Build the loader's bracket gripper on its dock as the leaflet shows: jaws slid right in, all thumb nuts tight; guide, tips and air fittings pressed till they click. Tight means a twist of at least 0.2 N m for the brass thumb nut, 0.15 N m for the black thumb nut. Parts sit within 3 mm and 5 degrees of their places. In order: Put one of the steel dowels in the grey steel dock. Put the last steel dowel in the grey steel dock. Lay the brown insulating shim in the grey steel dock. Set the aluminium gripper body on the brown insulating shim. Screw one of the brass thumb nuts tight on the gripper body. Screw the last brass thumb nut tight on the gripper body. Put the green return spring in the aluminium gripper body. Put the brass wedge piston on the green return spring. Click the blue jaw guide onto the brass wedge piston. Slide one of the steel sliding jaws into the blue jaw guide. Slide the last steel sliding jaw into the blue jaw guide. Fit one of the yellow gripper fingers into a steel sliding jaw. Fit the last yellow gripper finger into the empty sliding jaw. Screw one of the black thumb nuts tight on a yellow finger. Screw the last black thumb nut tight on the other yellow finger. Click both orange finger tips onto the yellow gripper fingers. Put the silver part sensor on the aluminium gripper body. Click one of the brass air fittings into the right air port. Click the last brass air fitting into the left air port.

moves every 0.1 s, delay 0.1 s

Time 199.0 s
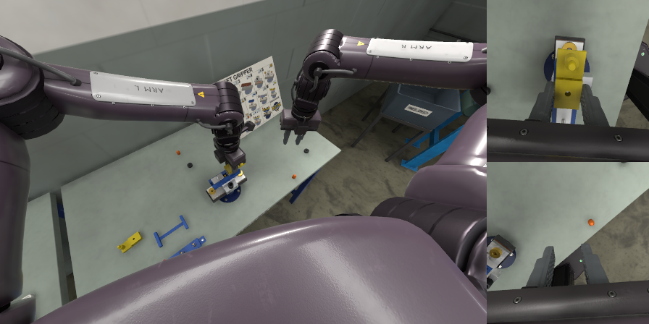C557 R543613345500600499600500496033e603529305 L489627326500600501561501420031e431525289

hold
hold
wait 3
L499503498
L498507498
L499508499
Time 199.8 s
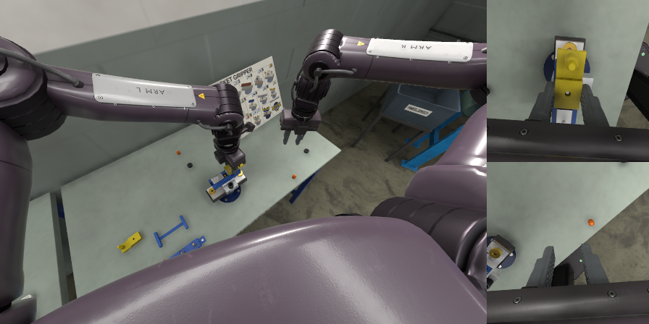C557 R543613345500600499600500496033e603529305 L489629326500600501561501420031e431526290

L499507499
hold
hold
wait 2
L499501499500501500510
hold
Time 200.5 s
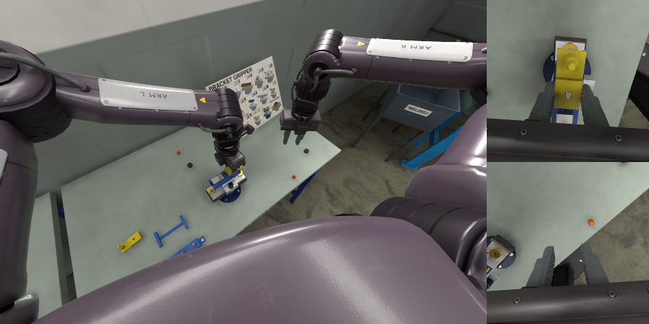C557 R543613345500600499600500496033e603529306 L489630326500600501560500420031e432527290

hold
hold
L500500499
hold
hold
